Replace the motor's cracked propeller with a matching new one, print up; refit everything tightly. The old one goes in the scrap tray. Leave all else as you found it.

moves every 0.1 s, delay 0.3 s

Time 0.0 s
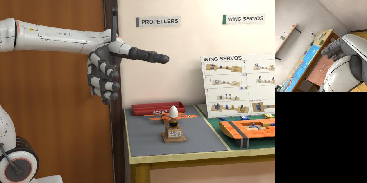C517 R501533413573509432431510428137t521485675i530648677m506649678r482650673l460647646e390519427

hold
Ri499500500m500497500
Ri497500500m500473498r500485502l500497502
Ri494500500m501438479r501441491l502469509
Ri493500499m502425446r502417458l509424494
Rm503448441r503434425l510416453
Rm502480460r501474440l505452435
Rr501495474l502489452
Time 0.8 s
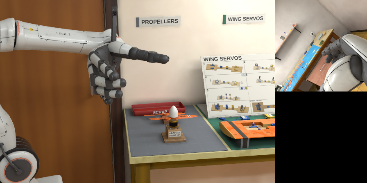C517 R501533413573509432431510428133t521485675i528648677m506628677r482637674l460644648e390519427

Rm500499492r501500497l500500484
Ri500501500m500500494r501500494l501500494
R501503507500497502500t500506501i500496500
R502508518500492505500t500511501i500490500
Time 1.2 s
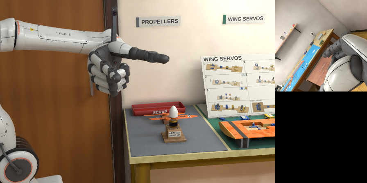C517 R501533413573509432431510428097t521484675i522643678m509562612r485557600l469555591e390519427

R503513528500488508500t500513501i500488500
R504515534500485509500t500513500i500489500
R505515536500484510500t500512500i500489500
R505516536500484511500t500511500i500496500
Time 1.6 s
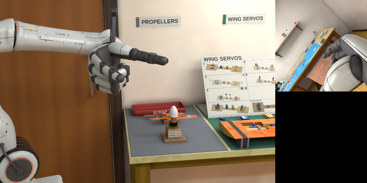C517 R501534415575511434434508426091t522489676i522640678m509562606r486557594l470555585e390519425

R506517537501483511500t500505500i500496500
R506517537501483511500t499500500i500499500
R506516536501483511500t500510500i500488500m500500497r500500498l500501498
R506515536501483510500t500502500i500499500m500500499r500499500l500501500
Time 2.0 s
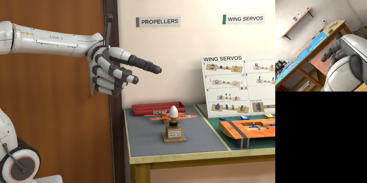C517 R504542433586523454453498412065t522507677i522624678m509562606r486557594l470555585e391520421

R506516536500483510500t500512500i500491500m500500498r500500499l500500499
R507516536500483511500t500497500i500505500m500500501r500500501l500500501
R507516536501483511500
R507515536501483511500
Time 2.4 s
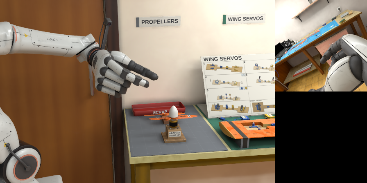C517 R506550451590536475476493403054t521514677i522617678m509562604r486557593l470556584e393520418

R508516537501482511500l501500500
R508516537501482511500
R508516537501482511500
R508515537500483511500
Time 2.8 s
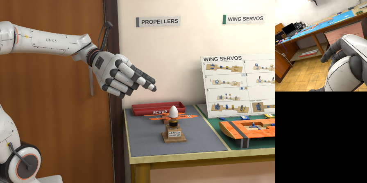C517 R509558468586550496500491400058t521512677i522621678m509562605r486557594l469556585e396519417

R508515537500483511500
R509516537501482510500
R508515533501484509500
R507512529501486509500
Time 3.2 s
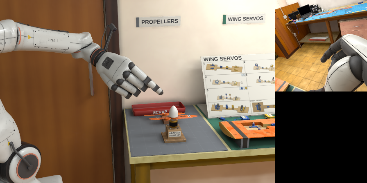C517 R512566485576563515526493404059t521511677i522621678m509562605r486557594l470556585e398519420

R505508521501490506500
R502503509501495503500
hold
hold
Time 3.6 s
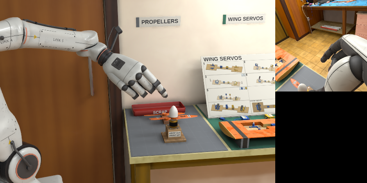C517 R514574502561573531547498412059t521511677i522621678m509562605r486557594l470556585e400518424

hold
hold
hold
R501499498
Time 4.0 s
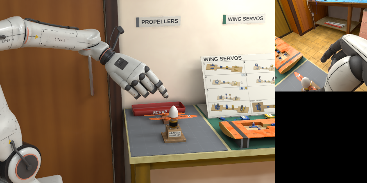C517 R514574504557575534551500414059t521511677i522621678m509562605r486557594l470556585e400517424

hold
hold
R500501499t500501500
R503506500t500506500i500495500
R508512502t500512500i500489500
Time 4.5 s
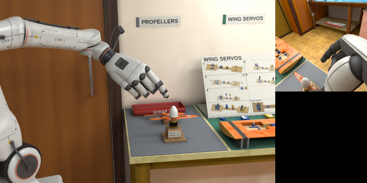C517 R514574504557575534551500414059t521511677i522621678m509562605r486557594l470556585e400518424

R512518504t500511500i500489500
R514523504t500510500i500489500
R515524503t500502500i500496500
R515523503t501515497i501484497m500500497r500500497l500500497
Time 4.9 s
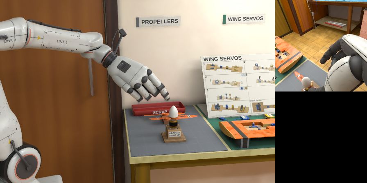C517 R516577504557575534551500414050t521518677i522616678m509562605r486557594l470556585e400517426

R512519503t500502500i500497500m500500501r499500500l500499500
R509515502t500505499i500494499m500500501r499500500l500500501
R504508501t499496501i499505501r500500502
hold
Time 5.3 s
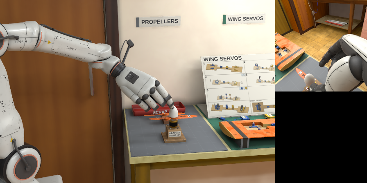C517 R523589507557575534551500414027t522532675i522599677m509562603r486557592l470556583e405516432

hold
hold
R500499499
hold
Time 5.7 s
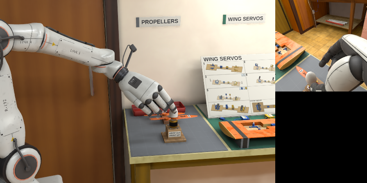C517 R525592507557575534551500414031t521530676i522603678m509562605r486557594l469556585e407516435

R502501500t500506500i499495500
R505505503
R508509505i500495500
R510512506t501508498i501491498m500500499r500500498l501500499
R510512506t500500501i500498500m500500501r500500499l501500500
R508510505t501505499i501493499m500500499r500500499l500500499
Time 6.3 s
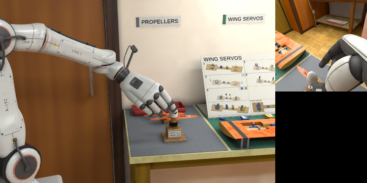C517 R526593509557574534551500414025t521534676i521600678m509562605r486557594l469556585e408516436

R505506503t499497501i499503501m500500501r500500501l500500501
R502502501t500497500
hold
R500499499
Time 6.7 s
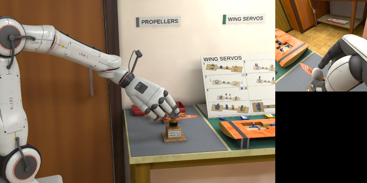C517 R530598511557575534551500414018t522539676i522594677m509561604r486557593l470556584e412516442

Rt500505500i500494500
Rt500505500
Rt500505500i500494499
Rt500504500i500494500
Rt500499500i500498500
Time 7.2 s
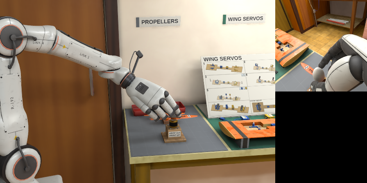C517 R531599512557574534551500414024t521535676i521598678m509561605r486557594l470556585e413516443

Rt501512497i502486496m500500498r500500498l501500498
Rt502528491i504472490m500500496r500500496l501500496
Rt504539486i507462484m500500495r500500496
Rt504538486m500500495r500500496l501501496
Rt504539486i507462484m500500495r500500496l501501496
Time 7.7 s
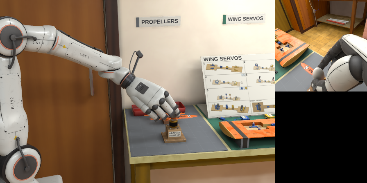C517 R531599512557575534551500414014t522541676i522590678m509561604r486557593l470556584e413516442

Rm500500496r500500496
Rm500500496r500501496l500501497
Rm500500496r500501496l500501497
Rt504538485m500500496r500501496l500501497
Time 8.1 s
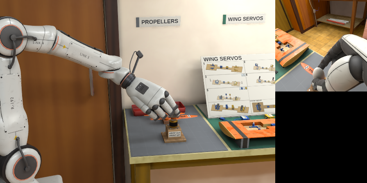C517 R531599512557575534551500414012t521542676i522589678m509562598r486557587l470557578e413516443

Rm500500496r499501497l500501497
R500498499
Rm500502498r499502498l500501498
hold
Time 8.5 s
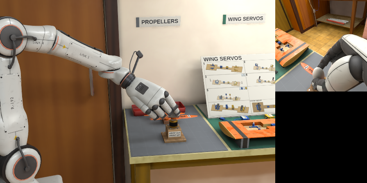C517 R531599512557575534551500414012t522543676i523590678m509562592r486558582l470558575e413516442

hold
R500495499m500501499r500502499
R500491499
R500487499
R499484499
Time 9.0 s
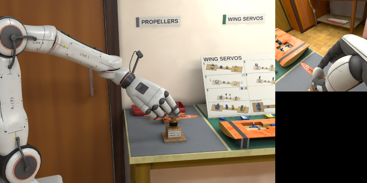C517 R531599512557575534551500414013t522543676i523590678m509564590r486559580l469559572e413516443

R499487499
R499485499
R499484498t506538485
R500485499
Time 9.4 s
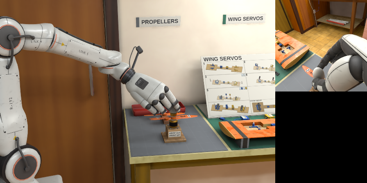C517 R531594512557575534551500414013t521543676i523590678m509564589r486561580l469559572e412516441

R500491499
R500496499
hold
hold
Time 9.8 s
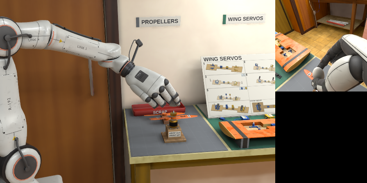C517 R531588512557575534551500414013t522543676i523590678m509564589r486561580l469559572e410516440

hold
hold
R499500499
hold
hold
R500500499
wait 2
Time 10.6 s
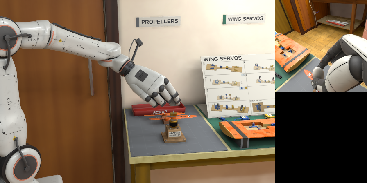C517 R531587512557575534551500414013t522543676i523590678m509564589r486561580l469559572e410516440

R488499505t504532489i504467487
R475499513t504525492i503474491
R464499519t502521494i503478493
R459500522t500518495i503481494
R457500523t500517495i503483495
R458502523t499515496i502484496
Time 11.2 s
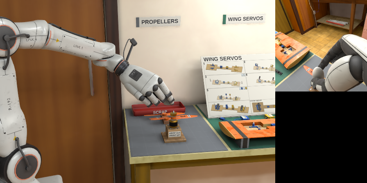C517 R523587515558574534551500414014t525542676i522590678m509564589r486561580l469559572e410516439

R461510521t499514496i502485496
R467521518i502486496
R480534511t500513497
R492543504t500512497i502486496
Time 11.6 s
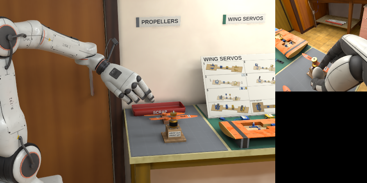C517 R505588525558574534550499414015t524542676i521590678m509564589r486561580l469559572e409516438

R498549500i502487496
R500547499
R500541499i502488497
R499532499
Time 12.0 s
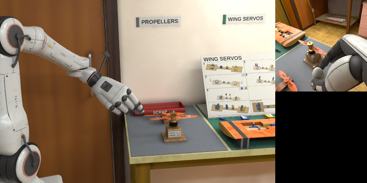C517 R498603529558574533550499414015t523541676i522590678m509564589r486561580l469559572e411516444

R499518499
hold
hold
hold
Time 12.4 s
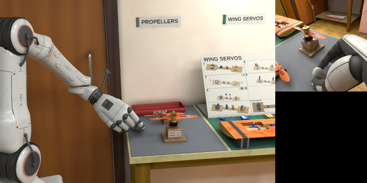C517 R498620529558574534550499414015t523541676i522590678m509564589r486561580l469559572e414517453

hold
R500500499t499512497
R500502499
R500503499
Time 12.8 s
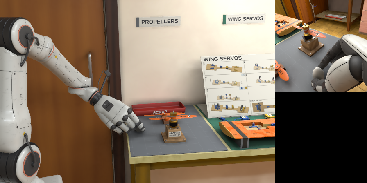C517 R498620529558574534551500414015t523541676i522590678m509564589r486561580l469559572e414517453

R500504499
R500505499
R500499499
hold
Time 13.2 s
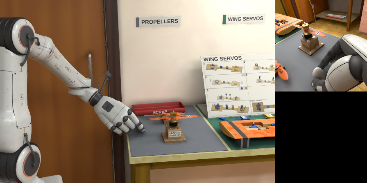C517 R498621529558574534551500414015t522541676i522590678m509564589r486561580l469559572e415517454

hold
hold
hold
hold
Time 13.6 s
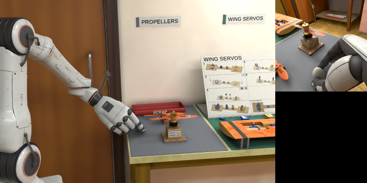C517 R497621529557574534551500414015t522541676i522590678m509564589r486561580l469559572e414517454

Rt500507499i501492498
Rt500502500i500498500
Rt500499500i500501500
Rt500499500i500501500
Rt500498500i500502500
Rt500497500i500502500
Rt500494500i500506500m500500503r500499502l500499502
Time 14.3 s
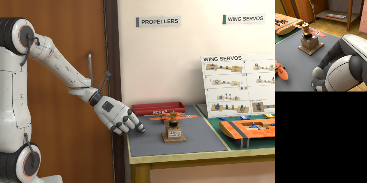C517 R498621529558574534551500414016t522541677i522591679m509564589r486561580l469559572e415517454

Rt499494500m500495506r500499505l501496504
Rt499495500i500503500m500499508r500498505l501497507
Rt499496500m499500509r500498509l501499504
R499495498t499494500i500502500m499500509l501500503
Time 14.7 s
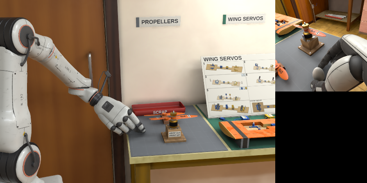C517 R498621529558574534551500414024t522536677i522597679m509564591r486560581l469558573e414517454

R494483495t499488500i500508500m500499507r500499507l501500502
R490472493i499510500m500500503r500500503l500500502
R488468492t500496500m500501502r500500502l500500502
R490472493i500503499l500500502
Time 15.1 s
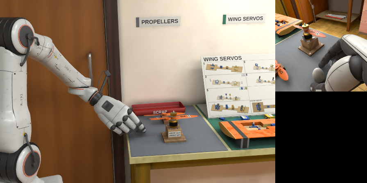C517 R497620529558575534551500414030t521529677i522600679m509561602r486558591l470556579e414517453

R495484496m500500501l501500503
R499495499
Rl501500502
R500500499
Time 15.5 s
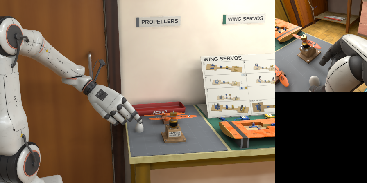C517 R493608526557575534551500414042t521523677i521609678m509562605r486558593l469556582e411516443

Ri500501500
Rt500494501i499508502
Rt500482502i499521502
Rt500473501i500527500
Rt500471498i501524498
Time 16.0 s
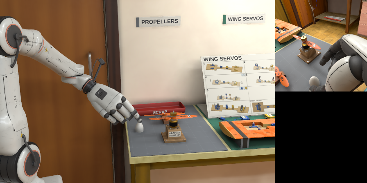C517 R492607526557575534551500414042t521523677i522609678m509562605r486557593l470556584e411516442

Rt500480497i501518497
hold
hold
hold
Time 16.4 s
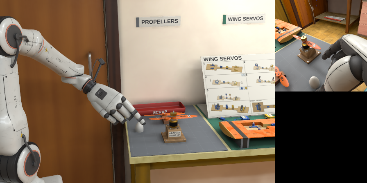C517 R492607526558575534551500414079t521499678i521635679m509562605r486557593l470556584e411516442

R500499499t500504501i500499500
R500496499500499501500t501510501i500494501
R501493499499499502500t500514501i499489501
R501490499497498503500t500513500i500492499
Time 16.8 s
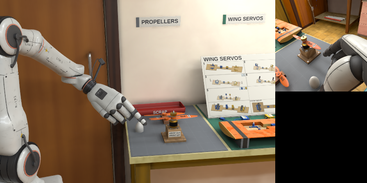C517 R492607526558575534551500414099t521485675i522647677m509562605r486557593l470556584e411516442

R501489500497498504500t500512500i500493499
R501487499497498505500t500512500i500492499
R502487499496498505500t500513500i500488500
R503486499496498505500t500511500i500489500
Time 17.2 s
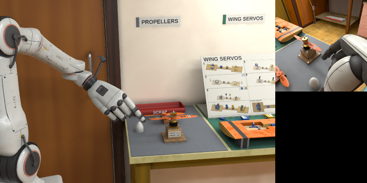C517 R492604526554577533553499415075t521502677i521633678m509562605r486557593l470556584e410516441

R503487499496498505500t500509499i500488499
R503486498496498505500t500509493i500488492
R504487498497498505500t500510486i500488486
R506488498497498504500i502488481
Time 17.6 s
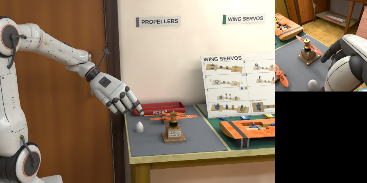C517 R493600526548583530555499417055t521515677i521621678m509562605r486557593l470556584e410516439

R507489497496498504500t500503491i502490487
R508490497496498505500t502507491i502490494
R509490497496498505500t502512492
R510491496496497505500t502511495i501495500
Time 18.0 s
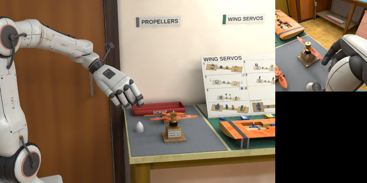C517 R495594525539588526558498419032t522528663i523601659m509562605r486557593l470556584e410516439

R511492496496498505500t499496503i500499500
R511494495497498504500t499495502i500497499m500500499r500500499l500500499
R513495495496498504500t500501499i500499500m500500501r500499500l500500501
R514496494496498505500t500498499m500500501l500500501
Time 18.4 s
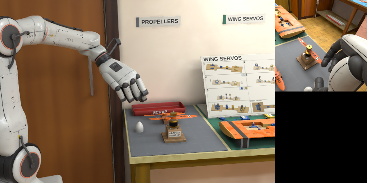C517 R498590524531593522562498421017t524540655i525593657m509562605r486557593l470556584e411516441

R516497494496498505500t501504497i501496499m500500498r500500498l500500498
R518499493497498504500t501503499i500499500m500501500r500501500l501500500
R519499492497498504500t501507498i500497499m500500499r500501499l501500499
R519500492497498504500t501503500i500502500m500500501r500500502l500500501
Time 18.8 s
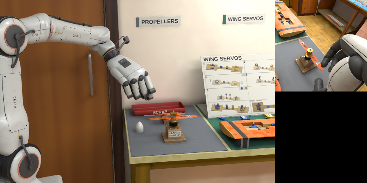C517 R504589522523596517564498423020t523535656i525592657m509561606r486557593l470556585e413516444

R519500493497498504500m500500501
R519501492496498503500i499502501
R519500492496498503500
R519500492497498504500
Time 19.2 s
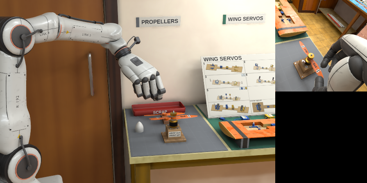C517 R511589519516598513567499425014t524541654i525590656m509562604r486557593l470556584e416517448

R519500492497499504500
R519501492497499504500
R519501493497498503500
R518500493497498503500
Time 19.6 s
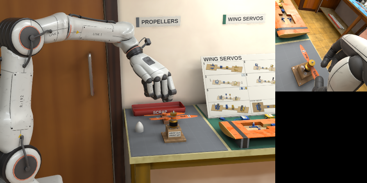C517 R520590516508599507569499428015t525541654i524592657m509562605r486557594l469556585e421518452

R517500493497498504500
R514503494497498503500
R509506495498499501500
R504508497
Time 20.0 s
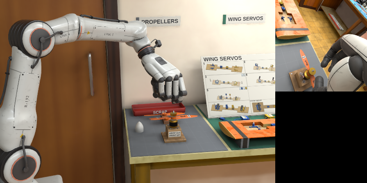C517 R528590513502600502571500430015t525541654i524592657m509562605r486557594l469556585e427519457

R501507498
R500504499
hold
hold
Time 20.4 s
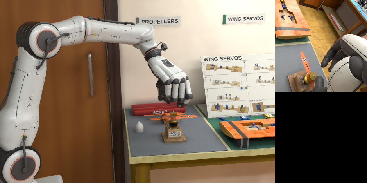C517 R532593512499600500572500431015t525541654i524592657m509562605r486557594l469556585e431521459

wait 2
R499505499
R499511499
R499515499
R499516499
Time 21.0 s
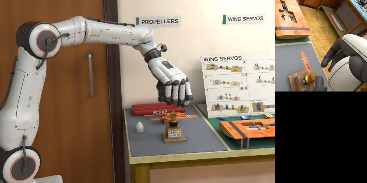C517 R532594512500600500572500431015t525541654i524592657m509562605r486557594l469556585e431521459

R499515499
R499511499
R499506499
hold
